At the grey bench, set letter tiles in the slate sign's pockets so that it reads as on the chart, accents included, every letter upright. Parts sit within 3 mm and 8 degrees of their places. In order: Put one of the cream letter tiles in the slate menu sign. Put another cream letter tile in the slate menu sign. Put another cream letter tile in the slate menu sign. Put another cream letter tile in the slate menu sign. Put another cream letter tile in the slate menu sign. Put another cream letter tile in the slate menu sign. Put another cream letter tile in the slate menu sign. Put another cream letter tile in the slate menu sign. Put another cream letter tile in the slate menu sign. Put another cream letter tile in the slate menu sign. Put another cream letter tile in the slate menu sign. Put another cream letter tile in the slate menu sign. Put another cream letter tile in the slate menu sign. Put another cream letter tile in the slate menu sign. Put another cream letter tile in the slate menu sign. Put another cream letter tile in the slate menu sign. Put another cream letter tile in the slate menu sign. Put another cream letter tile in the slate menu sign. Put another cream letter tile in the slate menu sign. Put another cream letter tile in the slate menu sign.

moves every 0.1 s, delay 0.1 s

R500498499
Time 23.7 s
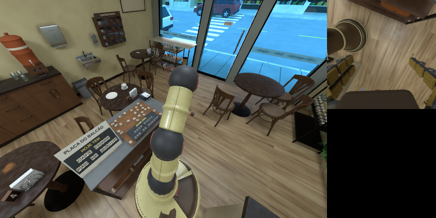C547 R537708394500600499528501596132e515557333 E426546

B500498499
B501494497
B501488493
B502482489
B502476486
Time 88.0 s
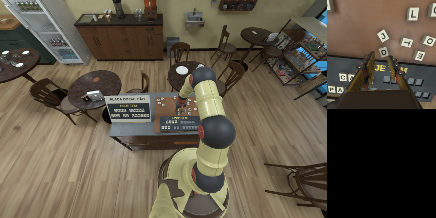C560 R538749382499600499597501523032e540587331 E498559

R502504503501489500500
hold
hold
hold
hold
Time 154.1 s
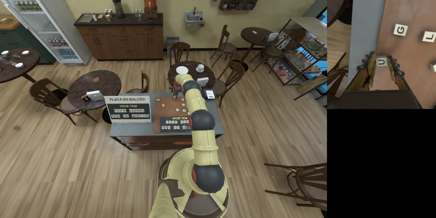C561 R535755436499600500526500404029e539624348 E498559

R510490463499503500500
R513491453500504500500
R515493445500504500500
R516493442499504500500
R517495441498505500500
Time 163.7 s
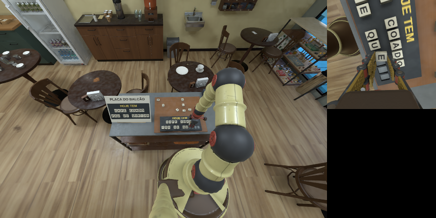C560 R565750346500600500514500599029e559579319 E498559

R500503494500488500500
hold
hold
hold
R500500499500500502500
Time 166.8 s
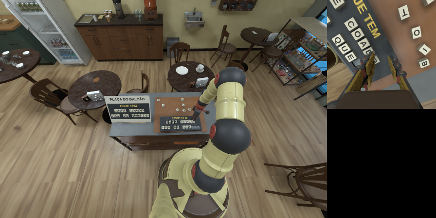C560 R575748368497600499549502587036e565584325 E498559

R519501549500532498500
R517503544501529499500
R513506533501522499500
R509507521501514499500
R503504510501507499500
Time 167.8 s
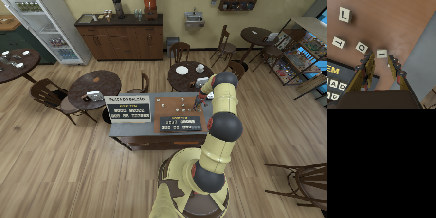C560 R586752395500600500590500544036e569597335 E498559

R499506499
R499513499501500500500
R499516498
R500512499501500500491
R499507499
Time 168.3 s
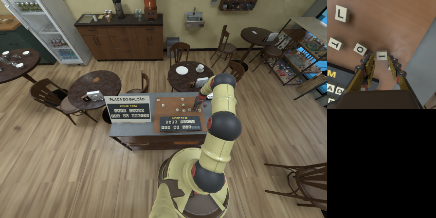C560 R586757395500600500590500544036e569601336 E498559

R499501499
hold
hold
hold
R500496499
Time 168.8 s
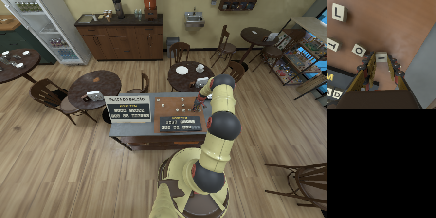C560 R586759395500600500590500544030e569603337 E498559

R500487499500500500496
R499477498500499500500
R497476490500494500500
R494483478499488500500
R491488465499480499500
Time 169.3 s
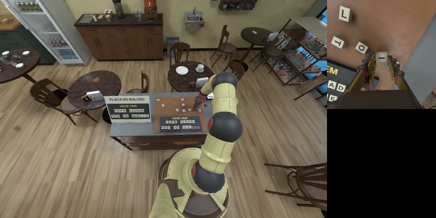C561 R586752393500600501588500547029e569597334 E498559

R488490456500473499500
R486493449500469500500
R485495446499467500500
R485497445499466500500
R486498446499467500500
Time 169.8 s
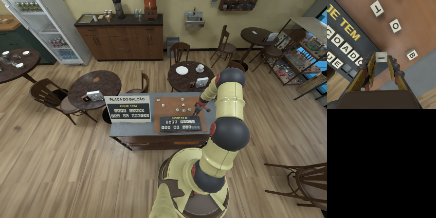C560 R579748371500600501556499583029e566584326 E499559

R487501449499469500500
R488503454499472500500
R491506464499478500500
R494507476499485500500
R497505488499493500500
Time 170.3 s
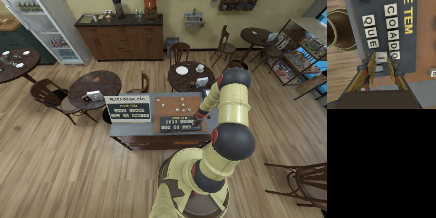C560 R573750347500600501506499600029e565579320 E498559

hold
hold
hold
hold
hold
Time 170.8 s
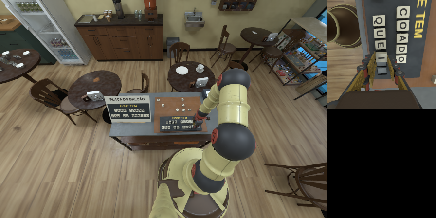C560 R572751344500600500499500600029e565580319 E498559

R500503499500499500500
R499507499
R499510499
R500510499
R500506499
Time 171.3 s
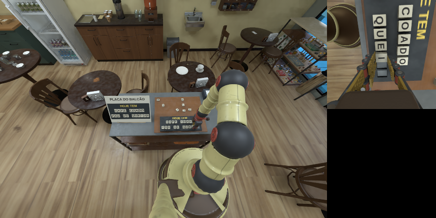C560 R572755344500600499498501600029e565583321 E498559

hold
hold
R500498499500500500510
R500498499500500500506
hold
hold
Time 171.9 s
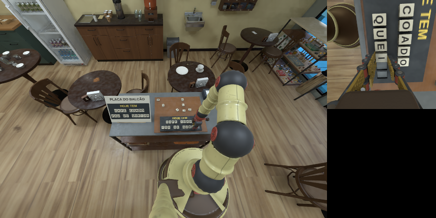C560 R572756344500600499498501600029e565585322 E498559

hold
hold
R500497499
R500490499
R498482500
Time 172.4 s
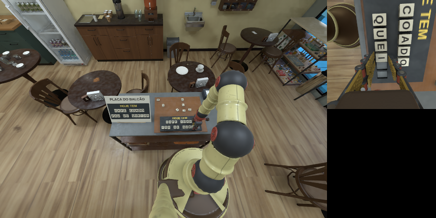C560 R572756344500600499498501600036e565584322 E498559

R493481508500497500500
R486485519500492500504
R478490533500488500500
R471493544500484500500
R465496549500482501500
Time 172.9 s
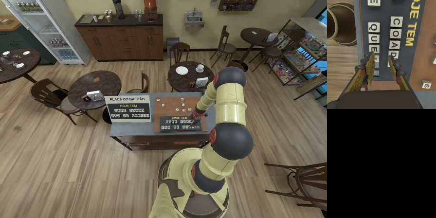C560 R567749353500600500488500599036e559579322 E498559

R463497552500481501500
R463498553501480501500
R464499552501480501500
R467501549501482501500
R470503544501484501500
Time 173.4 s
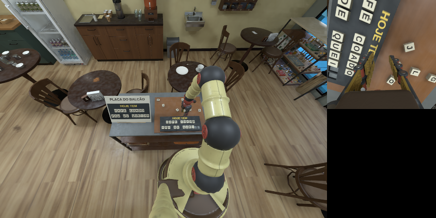C560 R549748380500600499455501589039e546586330 E498559

R477506533501487501500
R486508521501491501500
R494505510
hold
R501498499501500500500
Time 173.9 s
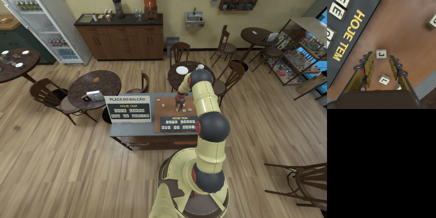C561 R538752395500600499438501578039e540595336 E499559

R502498498
hold
hold
hold
hold
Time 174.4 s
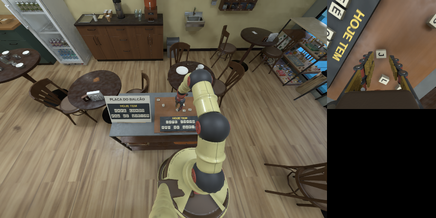C560 R538752396500600499437500578040e540595337 E498559

R502498499
hold
hold
hold
R501506499
R501513498
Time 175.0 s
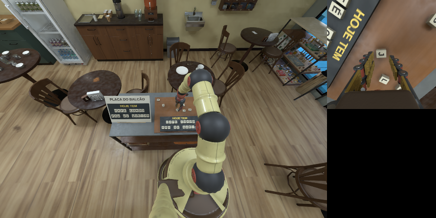C560 R538752396500600499438500578040e540595337 E498559

R501516498
R501513500
R501507499
hold
hold
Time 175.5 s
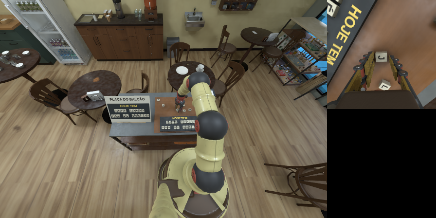C561 R538759395500600499438501578040e540601338 E498559

R501498499501500500487
hold
hold
hold
hold
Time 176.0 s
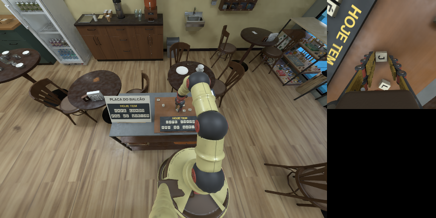C560 R538759396500600500438500578032e540601339 E498559

hold
R501496498
R501487498500500501496
R502477498500501501500
R507477492500503500500
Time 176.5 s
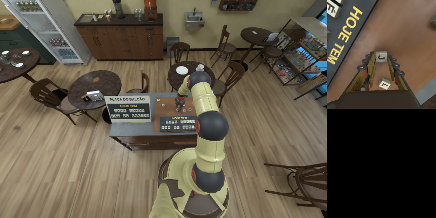C561 R539756395499600500438499578029e540599338 E498559

R514483483499506500500
R524490471499510500500
R531491465500513500500
R535493458500515500500
R536494456499515500500
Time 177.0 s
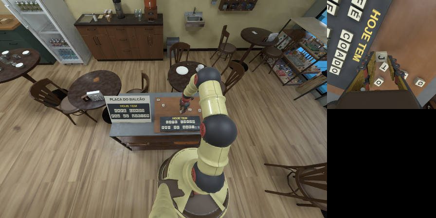C561 R549749383499600501452499587029e546589332 E499559

R537496454499516500500
R537497455499516499500
R537498455499516499500
R536500456499516499500
R534501458500515500500
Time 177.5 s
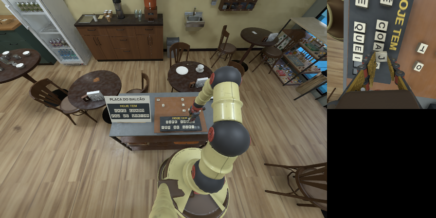C560 R567748359499600500479500598029e559581323 E498559

R531503462500514500500
R524505471499511499500
R515507481499507499500
R507505491
R501501497
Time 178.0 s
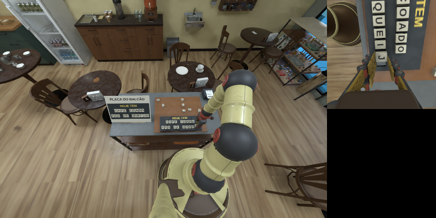C560 R579751344499600500499500600029e570580318 E498559

hold
hold
hold
hold
hold
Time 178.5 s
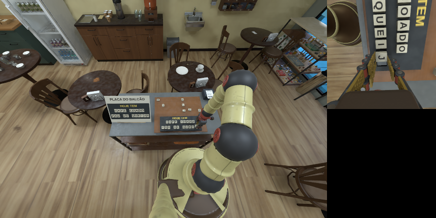C560 R580751344500600500499500600029e570581318 E498559

R499499499
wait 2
R499498498
hold
R500500499
R500505500
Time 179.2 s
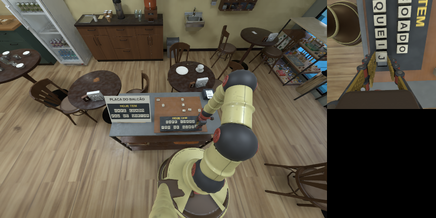C560 R579751344500600500499500600029e570581318 E498559

R500509499
R499511499
R499507499
R499503498
hold
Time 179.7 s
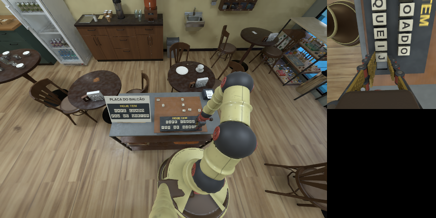C560 R579756344500600500499500600029e571585320 E498559

R500498499
hold
R500498499500500500510
R500499499500500500506
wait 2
R499498499
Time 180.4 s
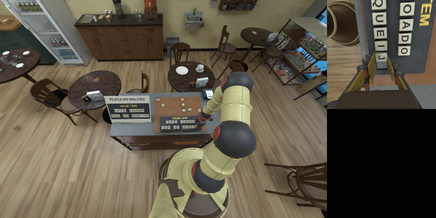C560 R579756344500600500499500600030e571585320 E498559

hold
R499493499
R500485499
R499480504500505500500
R497483513500514500500
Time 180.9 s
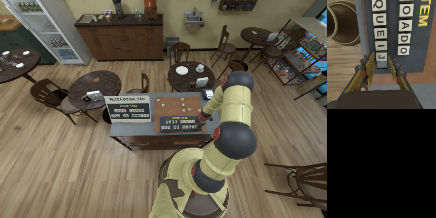C560 R579754344500600500499500600036e570583319 E498559

R494489524500526500504
R492492537500537500500
R491494545500545500500
R490496550500550500500
R489498551500553500500
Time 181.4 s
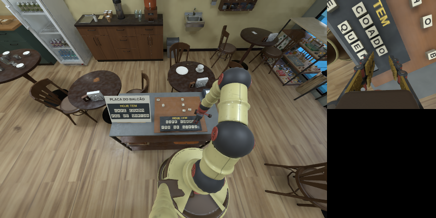C560 R577748359500600500549500587039e566581322 E498559

R489499551501554500500
R490500548501552501500
R491502545501548501500
R492504537501539500500
R494507526501528500500
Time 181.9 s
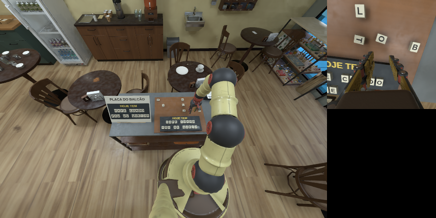C560 R572749385500600499599500511040e561590332 E499559

R497506515501517500500
R499502505501508500500
hold
R500498498
hold
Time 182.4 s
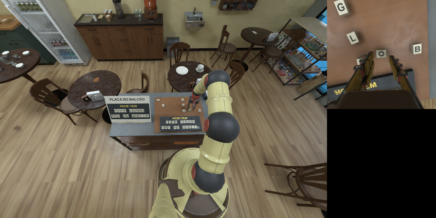C561 R571752393500600499598500481040e560595335 E498559

R500503499
R500510500500499500500
R500515499
R500515499
R500510499501500500487
